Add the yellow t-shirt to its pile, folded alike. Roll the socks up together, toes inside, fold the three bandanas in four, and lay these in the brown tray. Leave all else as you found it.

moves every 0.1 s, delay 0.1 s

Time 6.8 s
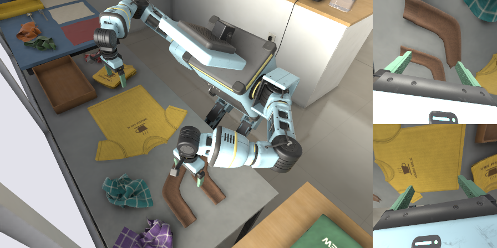C550 R416689472500600499430501572110e437633548 L501713364500600500431500572110e578670360

hold
B500498499
B499494498
B497488495
B496482493
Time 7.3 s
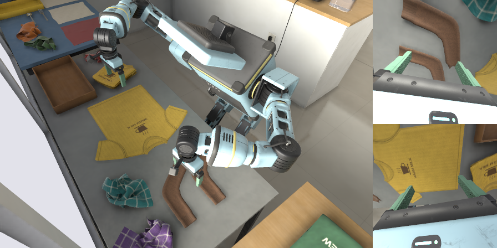C550 R415689474500600499431501572110e437633549 L500713365500600500431500572110e577670360

B495477491
B495473489
B494469487
B493466486
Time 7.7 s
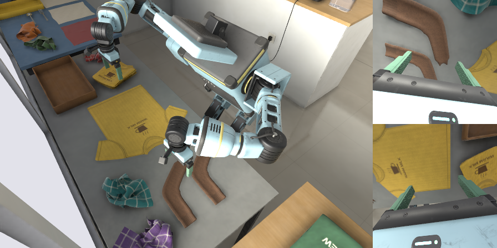C550 R408689487500600499433501574110e433633560 L490713376500600500433500574110e568670368

B492465486
B492465486
B493465486
B493467486
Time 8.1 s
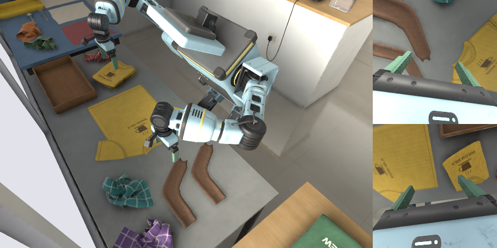C550 R400689508500600499436501577110e427633579 L477713393500600500436500577110e554670381

B494470487
B494473489
B495477491
B497482493
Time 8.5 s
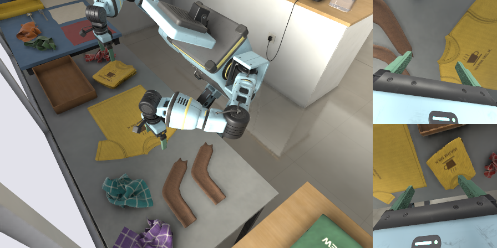C550 R393689525500600499439501579110e423633596 L466713408500600499439500579110e542670393

B498488495
B499494497
hold
hold
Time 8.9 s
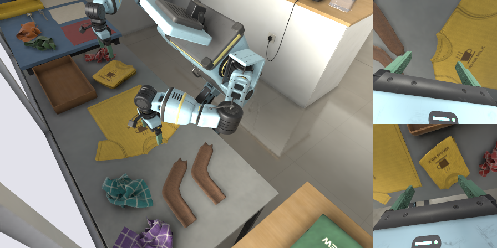C550 R391689531500600499440501580110e421633603 L462713413500600499440501580110e537670398

hold
hold
hold
hold
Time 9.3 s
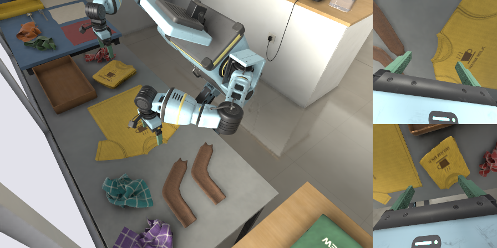C550 R391689530500600499440501580110e422633603 L462713412500600500440500580110e537670398

R499499501
R498498503499501500500
R497496506499501501500
R495495508498501501500
R494493510498502501500e506499510
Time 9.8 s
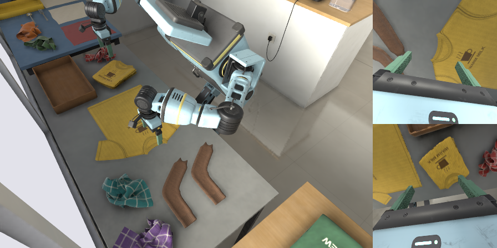C550 R390688532499600498441501580110e422634604 L462713412500600500440500580110e537670398

R493492513498503501500e507498511
R493491514497503502500e507500514
R492491516496503502500e508501516
R491490519496503502500e509502517
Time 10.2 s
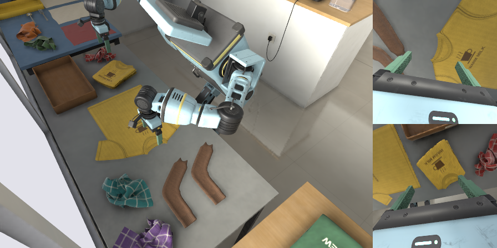C550 R387684537497600494444503583110e424634609 L462713412500600500440500580110e537670398

R491489520495504502500e509504519
R491489522495504501500e509505520
R492490523494503501500e509507521
R492491524494503502500e510509522
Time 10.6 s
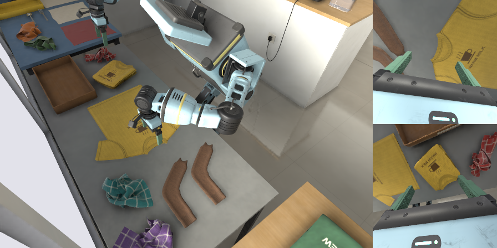C550 R383680546494599487448508585110e428635617 L462713412500600500440500580110e537670398

R492492525493504502500e510511522
R492492525493503501500e510513522
R493494525492503501500e510515522
R494496524492502501500e509517521
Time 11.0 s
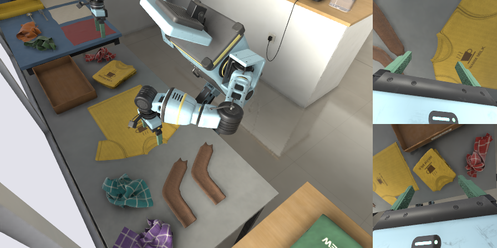C550 R379676557491597477452516586110e432640627 L462713412500600500440500580110e537670398

R494497522491502501500e508519520
R495499520491501501500e507521519
R495501518490500501500e505524517
R495503515490499500500e504526515
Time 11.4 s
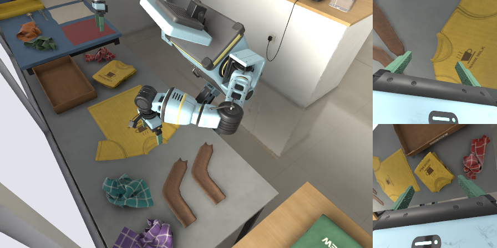C550 R376674567489593464454527585110e435649637 L462713412500600500440500580110e537670398

R495504511490498500500e501527512
R496505507490497501500e498528509
R496506503490496501500e498528507
R496506498490495501500e495527503
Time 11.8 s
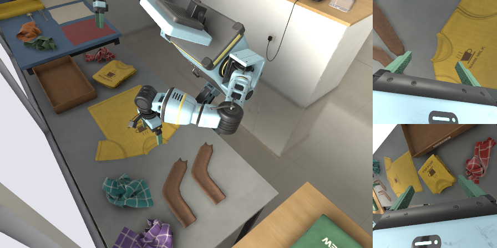C550 R374676572490586450452540578110e436661642 L462713412500600500440500580110e537670398

R496505493490494501500
R497504489490493501500e491527498
R498503484490492502500e488525495
R498501480491491503500e485524490
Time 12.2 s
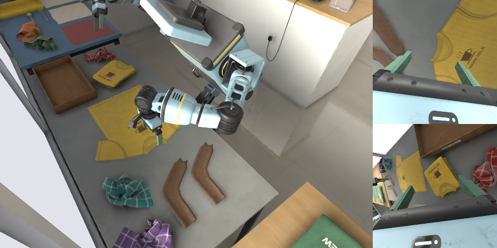C550 R372678570494577436445550567110e433672642 L462713412500600500440500580110e537670398

R498499476492491503500
R499496472492490503500e481519484
R500496469493489504500e484507485
R500496466495488505500e482505481
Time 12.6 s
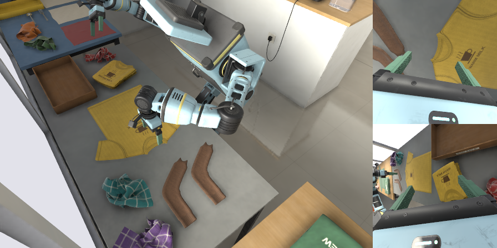C550 R372678560501568427435556551110e425683636 L462713412500600500440500580110e537670398

R499505460497486506500e476510472
R496515454501484506500e473510464
R495526450505482506500e473507459
R496531449508482507500e475502457
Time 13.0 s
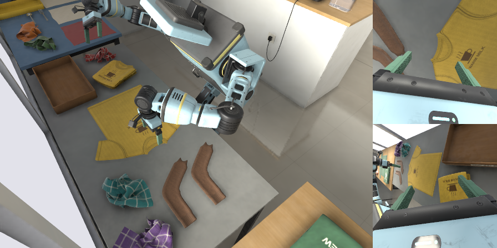C550 R372681543511565425421552534110e416686624 L462712412500600499440500580110e537670398

R499532450510482508500e478499456
R502529453510482509500e481497456
R504525456511482510500e484493456
R505522459512483511500e487489457
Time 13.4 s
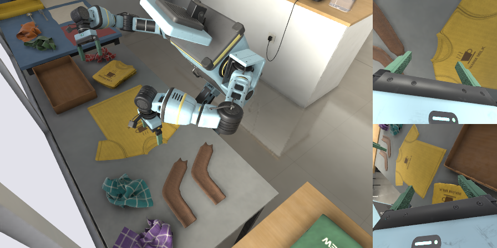C550 R371694521522576439409539516110e406686604 L462713412500600499440500580110e537670398

R506519462512483511500e491488459
R508517465511482511500e493485460
R508514469510482512500e496484465
R508512473510482511500e498487465
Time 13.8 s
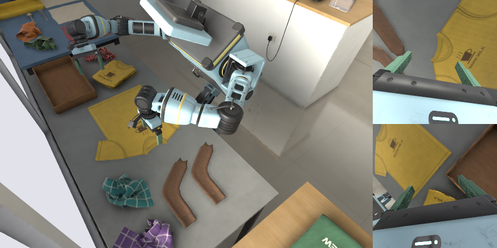C550 R375703504523589460403522495110e402681586 L462713412500600499440500580110e537670398

R507510476509482510500e500485468
R507509478509483510500e502487471
R506508481508484509500e503487474
R505507484507485508500e503488476
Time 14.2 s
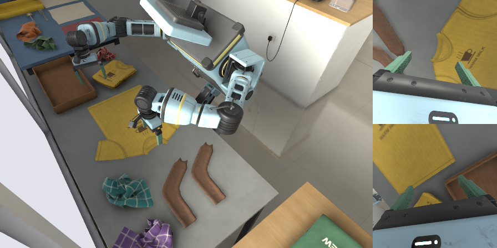C550 R378708493516596478405509471110e402675571 L462713412500600500440500580110e537670398

R504505487507486507500e504488480
R503503489507488507500e504488480
R503502491506490506500e504492483
R502501493505491505500e504494487
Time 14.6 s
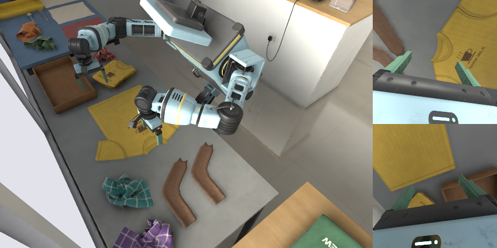C550 R380711487508599491413503451110e404670562 L462713412500600500440500580110e537670398

R501502495504492505500e503492489
R501501495503494504500
R501500496503496502500
R500500498502498501500
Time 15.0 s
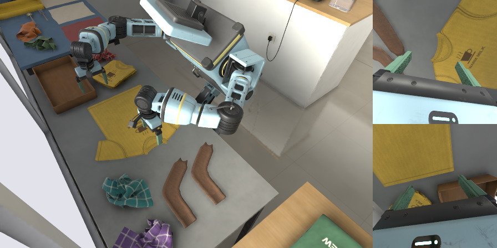C550 R381711484501600498419500441110e406667557 L462713412500600500440500580110e537670398

R500500499501499501500
hold
hold
hold
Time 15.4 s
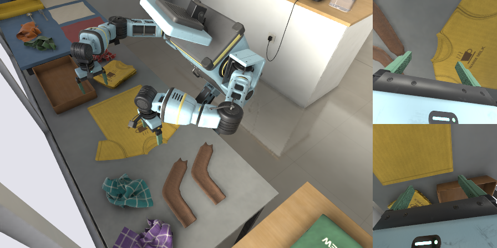C550 R381711484500600500420500440110e406666555 L462713412500600500440500580110e537670398

hold
L500500501501498500500
L500500502501497500500
L500501503501496501500
L499501504502495501500
Re500501500 L499501504503494500500e501498500
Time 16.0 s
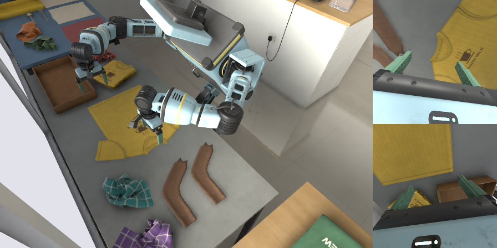C550 R381711484500600500420500440110e406666555 L462713413499600501437499578110e537670398

L499501504503493500500e502497500
L500501506503492501500e501497500
L500501507504490501500e503500499
L500501507505489500500e503500499
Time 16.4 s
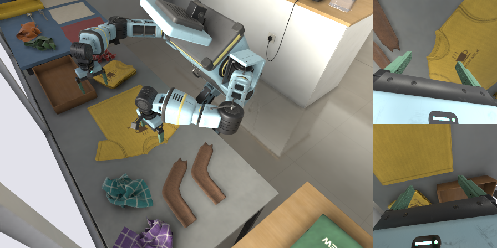C550 R381711484500600500420500440110e406667555 L461713415498600505429495571110e538669398

L499501508505488500500e502498500
L498501509505487500500e502497500
L499502510506486500500e504500499
L499500511507485500500e505498499
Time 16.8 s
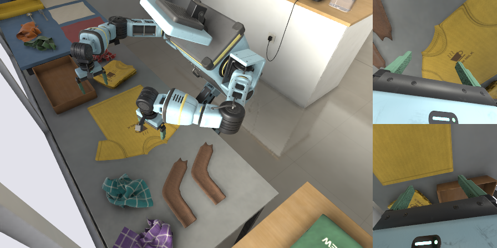C550 R381711484500600500420500440110e406667555 L461714419496599512418490556110e539669398

L499500511508483499500e504498499
Re501497500 L499499511508482498500e503498499
L499500512508481498500e505498499
L499500513509480497500e505499499
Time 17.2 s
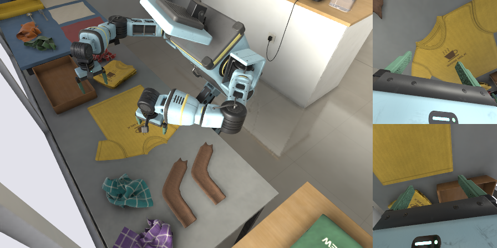C550 R381711484500600500420500440110e406666556 L461714424493597522406486533110e540668398

L499498513510479496500e505498499
L499499513511478495500e505499499
L498497513511477495500e506497499
L498497514512477494500e506498499
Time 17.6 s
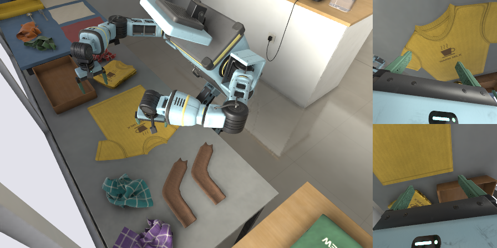C550 R381711484500600500420500440110e406666555 L460713429490594533401489500110e542667397

L498496514513476493500e506498499
L498496513513475492500e506498499
L497494513514474491500e506497499
L497494513515473489500e506498499
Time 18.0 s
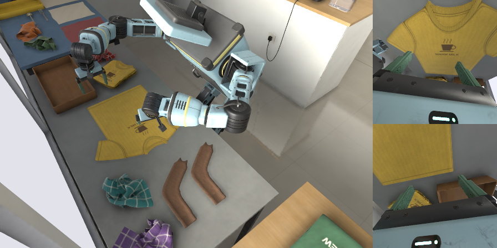C550 R381711484500600500420500440110e406666555 L459712435484588545407503463110e544666397

L497495513515473488500e506499499
L496494512516472487500e506498499
L495491511517472486500e507497499
L495491510518472485500e505496500
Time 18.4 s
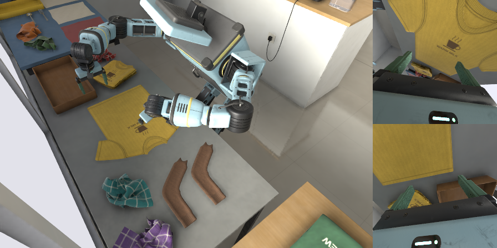C550 R381711484500600500420500440110e406666556 L458709441478579557432529433110e546665397

L495492509519472483500e505497500
L494490507520471482500e508498499
L494489506521471482500e507498499
L494491505521472481500
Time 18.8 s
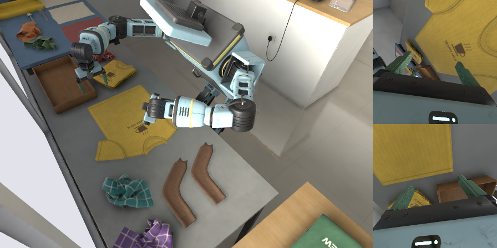C550 R381711484500600500420500440110e406666555 L455705445469568567475562425110e549664397

L493491504522472480500
L492490502523473479500
L492490499524473478500
L492491498525473477500
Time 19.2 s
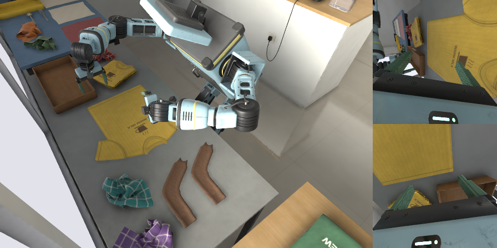C550 R381711484500600500420500440110e406666555 L452701447458555572525583450110e552663396

L492491497526473477500
L491491495527474477500
L490491492528474477500
L487491489530473478500
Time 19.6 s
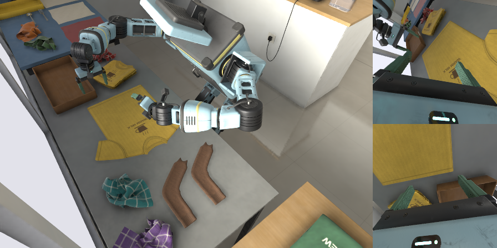C550 R381711484500600500420500440110e406666555 L449697445445543572563577502110e555662396

L479486486532470480500
L468480482527470489500e497493502
L459476479514473501500e489490504
L456475479499478510500e483490505
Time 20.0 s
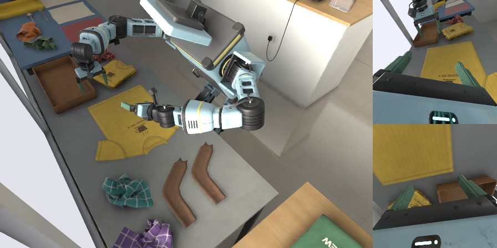C550 R381711484500600500420500440110e406666555 L439691439426530560567545559110e555661397

L457475480488481514500e478491506
L460476481482482514500
L465479481479482511500
L469483482478482507500e478492508
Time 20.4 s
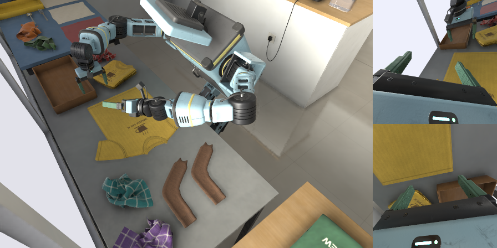C550 R381711484500600500420500440110e406666555 L421680430407520532537561570110e547657399

L474485483477483504500e478492509
L479491484477483500500e479493509
L483493485478484497500e479493510
L488497487479485494500e480494510
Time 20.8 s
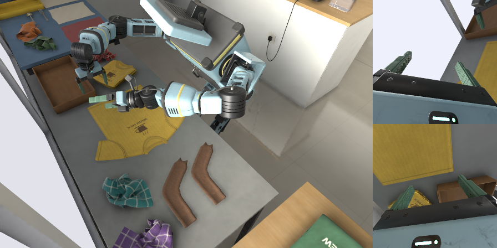C550 R381711484500600500420500440110e406666555 L410674422402520501517583553110e538653403

L492500488479486491500e481495510
L496501489481487489500e482495510
L500506488484487486500e483496510
L503509486486487484500e485498509
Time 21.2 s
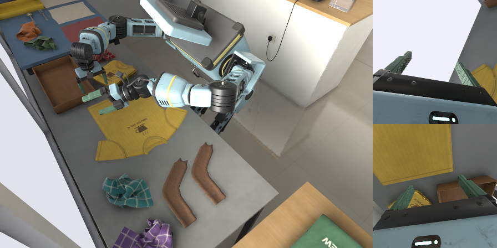C550 R381711484500600500420500440110e406666555 L406674416408528473520594529110e529650407

L507514483490488482500e485501508
L512518481495488481500e487503506
L516523478500487479500e490507503
L519526478505488479500e490508502
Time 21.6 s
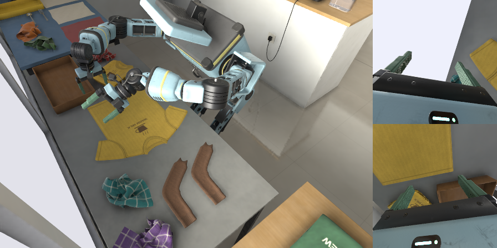C550 R381711484500600500420500440110e406666555 L409680409424545452540589521110e523650410

L521528480509489480500e493512499
L522528485511490481500e494512499
L523528489512492482500e495511499
L522525493513494483500e496510499
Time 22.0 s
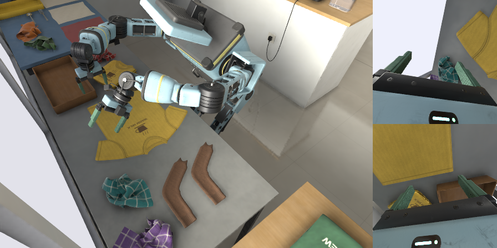C550 R381711484500600500420500440110e406666556 L418691401450570449560570539110e520655410

L522523497514496484500e497511498
L520521500514497486500e497511498
L520519502513498487500e498510498
L518516504513500488500e497508499
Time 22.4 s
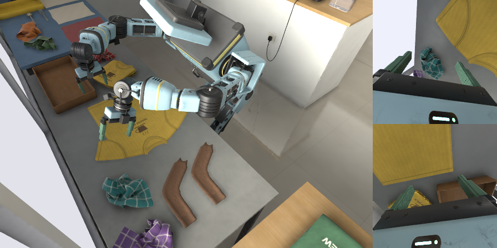C550 R381711484500600500420500440110e406666556 L427702399472589463570545555110e519660409

L516513505512500489500e498510499
L515510506511501490500e498509499
L513509507511501492500e498507499
L512508506510501493500
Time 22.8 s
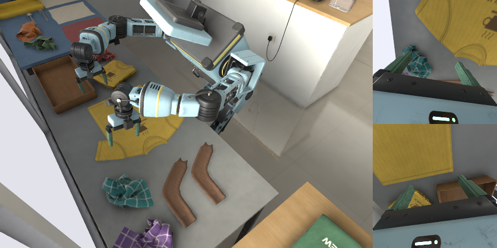C550 R381711484500600500420500440110e406666556 L435707401488597480576522561110e518664408

L510506505509501494500
L508504505508501495500
L507503504506501496500
L505502503504501497500
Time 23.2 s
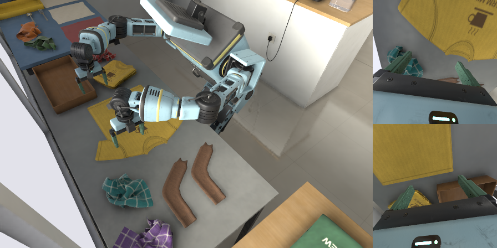C550 R381711484500600500420500440110e406666556 L439710404497600494579506562110e517666408

L504501502503501498500
L502501502503501499500
hold
hold
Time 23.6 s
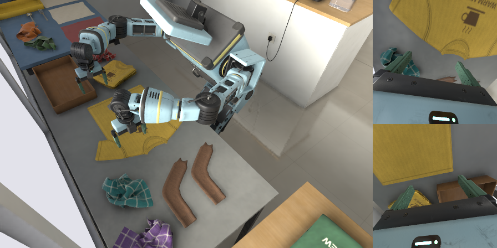C550 R381711484500600500420500440110e406666556 L441711405500600500580500561110e517667408

R500502500500500500460 L500502501500500500460
R500505500500500500460 L500505501500500500460
R499511501500499500460 L500511501499500500460
R499515501500499500460 L499516501499500500460
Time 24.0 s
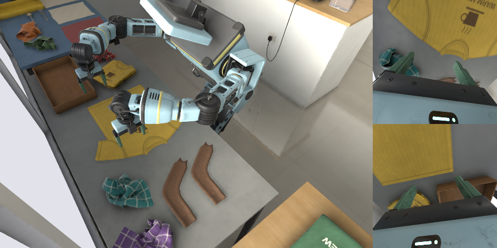C550 R381712484500600500420500440090e406666556 L441712405500600500580500560092e517668408

R499520501500500500468 L499521501500499499467
R499524501 L500524502
R499527501 L500527503500500500500
R499528501500499500500 L499527502e502511498
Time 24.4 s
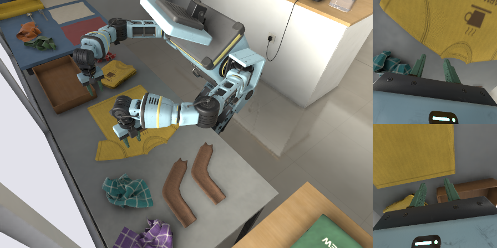C550 R381720484500600500420500439044e405670557 L441721406501600500579500561045e517672407

R499527501 L499527502e500509499
R499526501 L500525502
R499521500499500500500 L500521502
R499518501 L500518501500499500500
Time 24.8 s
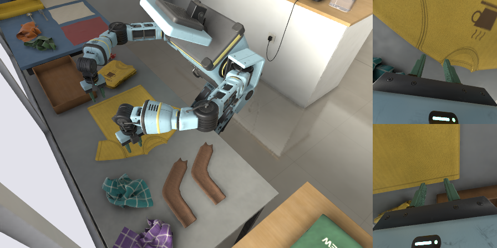C550 R380732485500600500421500439044e404677557 L440732407500600500579500561045e517677406

R499511501 L499512501
R500507500 L499507501
L500503501
hold
